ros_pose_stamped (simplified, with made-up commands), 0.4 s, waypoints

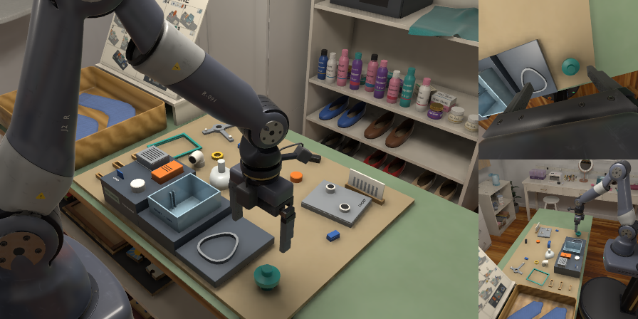R 410 -148 128, 0 0 -100, -2 -100 0, 110. Base. Camera -74 -585 716, 58 59 -56, 70 -71 -2
pose: {position: {x: 0.4100, y: -0.1476, z: 0.1276}, orientation: {x: 1.000, y: -0.009, z: 0.000, w: 0.001}}
gripper: {position: 0.1100}
base: {forward: 0.0000, left: 0.0000, turn_left: 0.000}

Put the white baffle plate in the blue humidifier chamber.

pose: {position: {x: 0.4097, y: -0.1482, z: 0.1276}, orientation: {x: 1.000, y: -0.009, z: 0.000, w: 0.002}}
base: {forward: 0.0017, left: -0.0717, turn_left: -0.005}
